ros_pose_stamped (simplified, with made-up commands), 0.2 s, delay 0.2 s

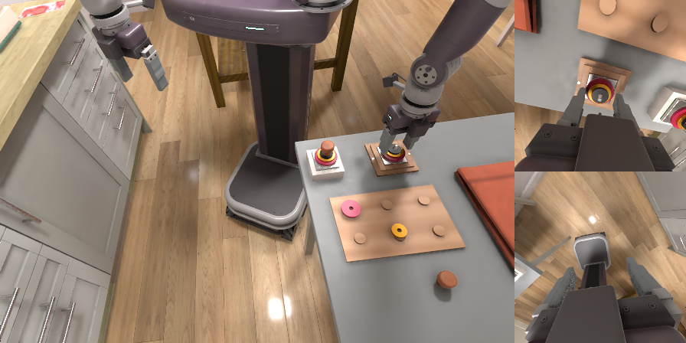R 319 -141 232, 0 0 -100, 0 -100 0, 94. L 162 437 53, 0 0 -100, 56 -83 0, 52. Base. Camera 679 350 605, -48 -30 -82, -41 91 -10
right_pose: {position: {x: 0.3192, y: -0.1412, z: 0.2320}, orientation: {x: 1.000, y: 0.000, z: -0.001, w: 0.001}}
right_gripper: {position: 0.0940}
left_pose: {position: {x: 0.1621, y: 0.4374, z: 0.0526}, orientation: {x: -0.955, y: -0.295, z: -0.002, w: 0.001}}
left_gripper: {position: 0.0523}
base: {forward: 0.0000, left: 0.0000, turn_left: 0.000}

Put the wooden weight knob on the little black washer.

right_pose: {position: {x: 0.3192, y: -0.1414, z: 0.2320}, orientation: {x: 1.000, y: 0.000, z: -0.001, w: 0.000}}
left_pose: {position: {x: 0.2186, y: 0.4667, z: 0.0744}, orientation: {x: -0.924, y: -0.383, z: -0.001, w: 0.001}}
